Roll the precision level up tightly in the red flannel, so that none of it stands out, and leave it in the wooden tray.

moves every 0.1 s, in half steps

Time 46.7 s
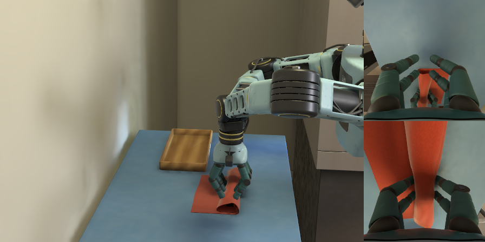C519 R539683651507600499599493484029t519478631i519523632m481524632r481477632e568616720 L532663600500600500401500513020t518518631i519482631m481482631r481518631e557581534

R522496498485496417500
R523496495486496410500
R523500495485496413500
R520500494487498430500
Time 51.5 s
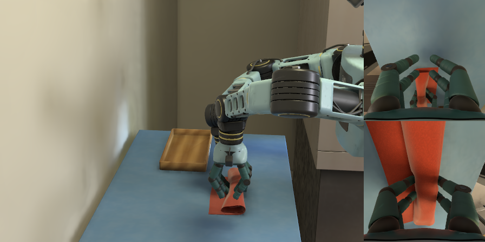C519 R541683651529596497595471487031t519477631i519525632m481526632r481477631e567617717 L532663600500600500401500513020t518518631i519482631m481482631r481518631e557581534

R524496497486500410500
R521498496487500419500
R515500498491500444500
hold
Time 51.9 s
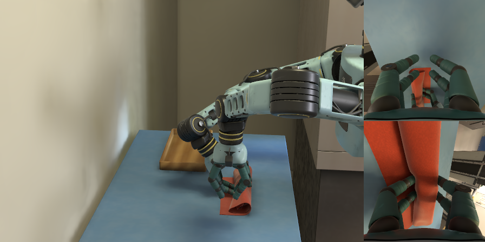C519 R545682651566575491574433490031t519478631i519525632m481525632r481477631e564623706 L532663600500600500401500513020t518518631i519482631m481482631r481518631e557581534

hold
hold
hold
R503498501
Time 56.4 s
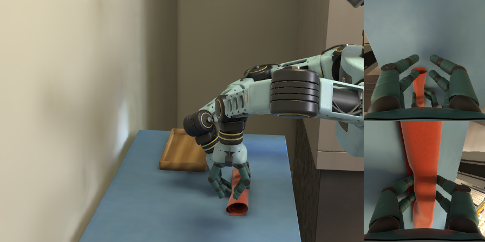C519 R543683651553584494584446489031t519478632i519525632m481525632r481478632e565620710 L532663600500600500401500513020t518518631i519482631m481482631r481518631e557581534

R515496498493500459500
hold
hold
hold
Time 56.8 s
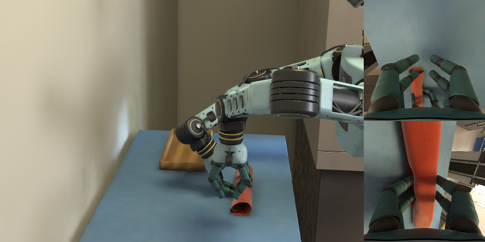C519 R545683651568573491573432491031t519478632i519525632m481525632r481477632e564623704 L532663600500600500401500513020t518518631i519482631m481482631r481518631e558581534

hold
hold
R496498500500500504500t500523490i500465484m500465484r500533484
R489498502500500512500t500513495i500478492m500478492r500520492
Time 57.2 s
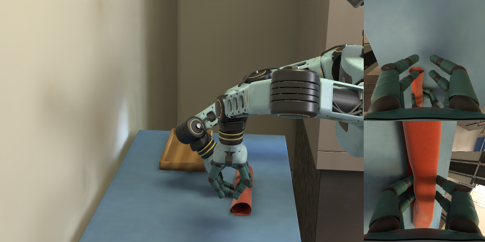C519 R545683651567574491573432491031t519478632i519525632m481525632r481477632e564623704 L532663600500600500401500513020t518518631i519482631m481482631r481518631e558581534

R477498505503500519500t500500499i500495498m500495498r500503498
R468496506504500526500t500495500i500503499m500503499r500495499
R462492507504500528500t500495500
R464484506504500533500t500495500i500504499m500503499r500495500
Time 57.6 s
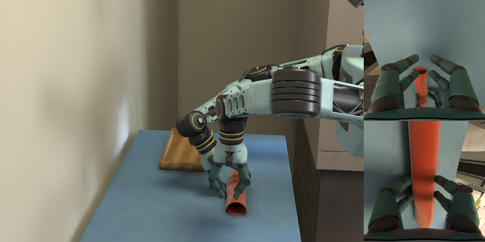C519 R539682651555583493582444490038t519473631i519527631m481527631r481473631e563620706 L532663600500600500401500513020t518518631i519482631m481482631r481518631e557581534

R477468505508500550500m500502499r500498500
R494456502509500567500t500500499i500501500
R516458499511500581500t500501500i500499500m500499500
R531470497511500581500m500499500
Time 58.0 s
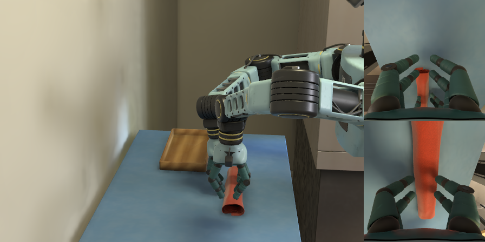C519 R537677652519598499597481487040t519472631i519528631m481528631r481472631e565613716 L532663600500600500401500513020t518518631i519482631m481482631r481518631e557581534

R530482495506500558500
hold
R508496497
hold
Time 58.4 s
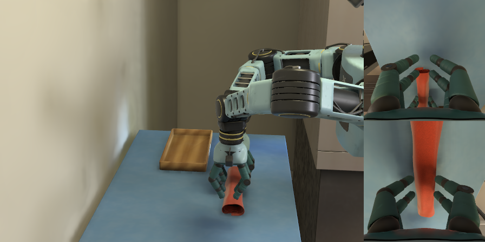C519 R539675651500600500599500487039t519472631i519528631m481528631r481472631e568609721 L532663600500600500401500513020t518518631i519482631m481482631r481518631e557581534

R503500501500500500500
hold
hold
R500516500t500490500i500510500m500510500r500490500
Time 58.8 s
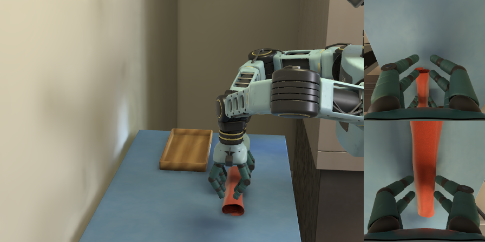C519 R540675651500600500599500487039t519472631i519528631m481528631r481472631e568609721 L532663600500600500401500513020t518518631i519482631m481482631r481518631e557581534

R497534502
R498548501
R500546500r500496500
R502534499
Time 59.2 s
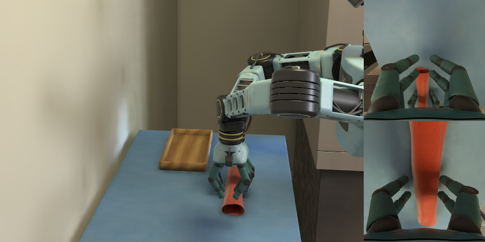C519 R539683651500600500599500487058t519463631i519537631m481537631r481463631e568612721 L532663600500600500401500513020t518518631i519482631m481482631r481518631e557581534

R503516501
hold
hold
hold
Rt500505500i500495500m500495500r500505500
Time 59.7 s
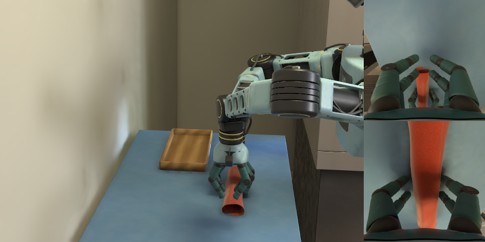C519 R539684651500600500599500487058t519462631i519537631m481537631r481463631e568613720 L532663600500600500401500513020t518518631i519482631m481482631r481518631e557581534

hold
Rt500505500i500495500m500495500r500505500
Rt500505500i500495500m500495500r500505500
Rt500505500i500495500m500495500r500505500
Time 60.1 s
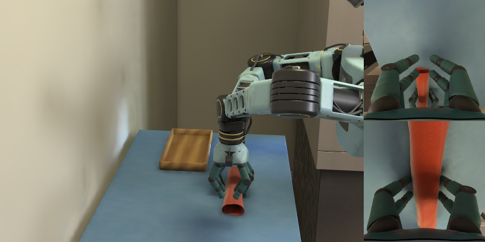C519 R539684651500600500599500487047t519469631i519532631m481532631r481468631e568613720 L532663600500600500401500513020t518518631i519482631m481482631r481518631e557581534

Rt500505500i500495500m500495500r500505500
Rt500505500i500495500m500495500r500505500
Rt500505500i500495500m500495500r500505500
Rt500506500i500495500m500495500r500505500
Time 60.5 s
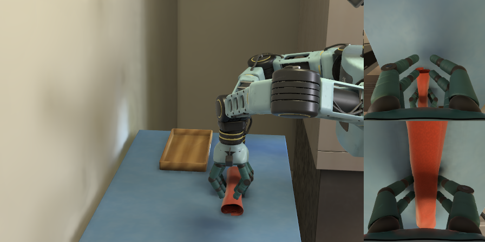C519 R539684651500600500599500487037t519475631i519528631m481528631r481474631e568613720 L532663600500600500401500513020t518518631i519482631m481482631r481518631e557581534

Rt500506500i500495500m500495500r500505500
Rt500506500i500495500m500495500r500505500
Rt500506500i500494500m500495500r500505500
Rt500502500m500499500r500506500
Rt500501499i500498499r500506499
Rr500507499
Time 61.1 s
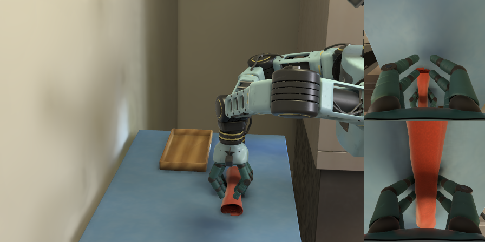C519 R539684651500600500599500487035t519477632i519528632m481529632r481478632e568613720 L532663600500600500401500513020t518518631i519482631m481482631r481518631e557581534

Rr500507499
Ri500498499
Rt500510497i500485496m500484496r500515495
Rt500519493i500471490m500471490r500528488
Rt500525489i500460482m500460482r500537479
R503490501i500461482
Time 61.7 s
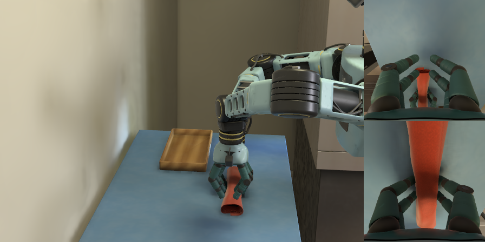C519 R539684651500600500599500487033t519479631i519528631m481529632r481480631e568613720 L532663600500600500401500513020t518518631i519482631m481482631r481518631e557581534

R503472501
R500444504
R495412510
R484402534500500504500
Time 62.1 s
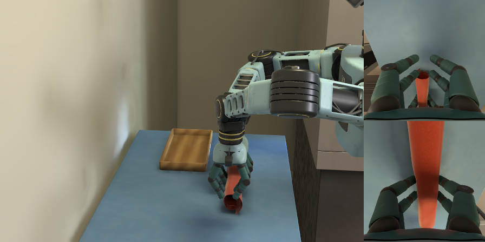C519 R538675652500600500599500487033t519479631i519528631m481529632r481480631e568610722 L532663600500600500401500513020t518518631i519482631m481482631r481518631e557581534

R470416564502500511500
R457442593502500515500
R448466613503500519500
R444482621503500519500
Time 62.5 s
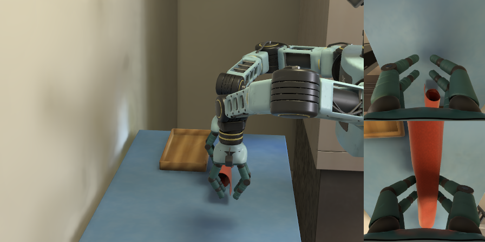C519 R531666667491600501599509487033t519479631i519528631m481529632r481480631e574605731 L532663600500600500401500513020t518518631i519482631m481482631r481518631e558581534

R442490622504498521500
R442492622504498521500
R442492622504500521500
R442492622504500521500
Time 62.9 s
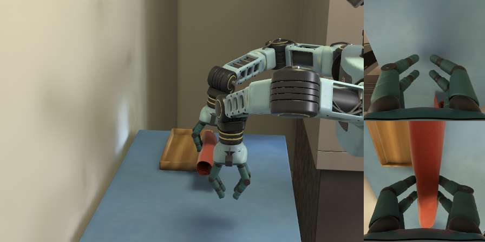C519 R520666688480598502597520488033t519479631i519528631m481529632r481480631e584604740 L532663600500600500401500513020t518518631i519482631m481482631r481518631e558581534

R444492621504500521500
R443492623504500521500
R445492622504500521500
R444492621504500521500
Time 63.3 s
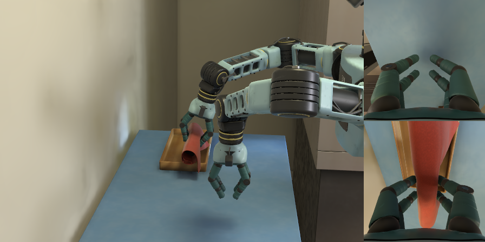C519 R511666706470595503595530489033t519479631i519528631m481529632r481480631e591605746 L532663601500600500401500513020t518518631i519482631m481482631r481518631e558581534

R444492621504500521500
R444492618504500521500e518496510
R447492614504500521500
R453490598505500518500
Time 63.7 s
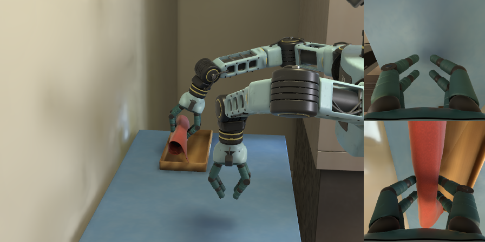C519 R499666728459591504590541490033t519479631i519528631m481529632r481480631e595605748 L532663601500600500401500513020t518518631i519482631m481482631r481518631e558581534

R464490577503500517500
R477492550
R490492525
R498492508
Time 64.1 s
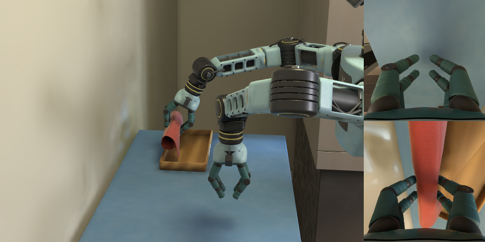C519 R495665737454589505588546490033t519479631i519528631m481529632r481480631e595605748 L532663601500600500401500513020t518518631i519482631m481482631r481518631e558581534

hold
hold
hold
hold
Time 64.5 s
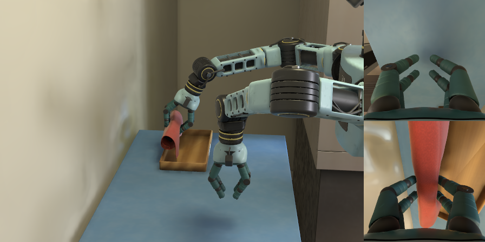C519 R495665737454589505588547490033t519479631i519528631m481529632r481480631e595605748 L532663601500600500401500513020t518518631i519482631m481482631r481518631e558581534

hold
hold
hold
hold
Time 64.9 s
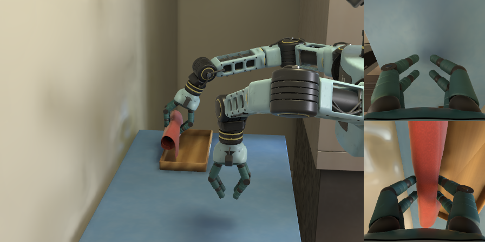C519 R495665737454588505588547490033t519479631i519528631m481529632r481480631e595605748 L532663601500600500401500513020t518518631i519482631m481482631r481518631e558581534

hold
hold
hold
hold
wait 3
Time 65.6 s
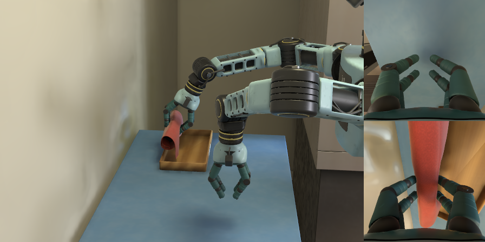C519 R495665737454588505588547490033t519480631i519528631m481529632r481480631e595605748 L532663601500600500401500513020t518518631i519482631m481482631r481518631e558581534

hold
hold
hold
hold
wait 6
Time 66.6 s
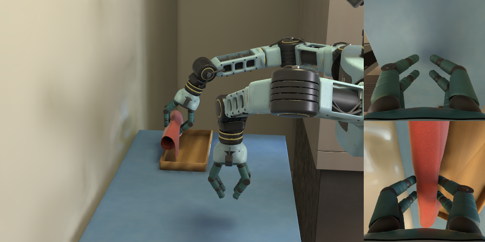C519 R495665737454588505588547490033t519480631i519528631m481529632r481480631e595605748 L532663601500600500401500513020t518518631i519482631m481482631r481518631e558581534

hold
hold
hold
hold
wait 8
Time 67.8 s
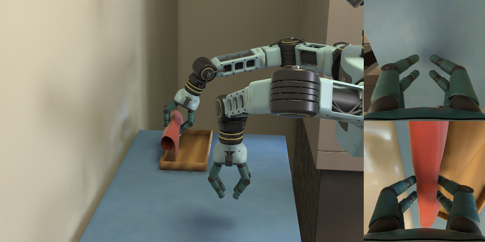C519 R495665737454588505588547490032t519480631i519528631m481529632r481480631e595605748 L532663601500600500401500513020t518518631i519482631m481482631r481518631e558581534

hold
hold
hold
hold
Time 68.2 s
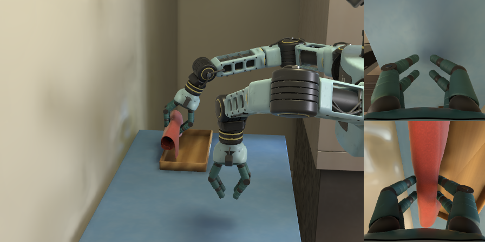C519 R495665737454588505588547490033t519480631i519528631m481529632r481480631e595605748 L532663601500600500401500513020t518518631i519482631m481482631r481518631e558581534

hold
hold
R511510495
R523530495
R533552493
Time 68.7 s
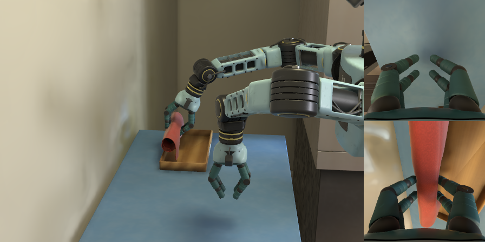C519 R495667737454588505588547490033t519480631i519528631m481529632r481480631e596606748 L532663601500600500401500513020t518518631i519482631m481482631r481518631e558581534

R545564493
R553560490
R560548490
R560532490500500496500
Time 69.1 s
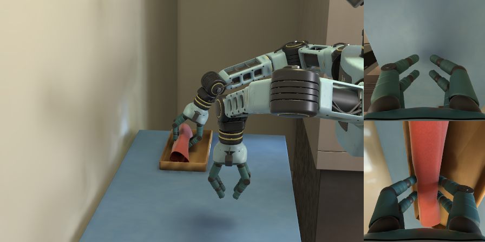C519 R502677736453588505588547490032t519480631i519528631m481529632r481480631e601608750 L532663601500600500401500513020t518518631i519482631m481482631r481518631e558581534

R554520492498500489500
R536510494498500478500
R518508495498500466500
R503508498497500457500
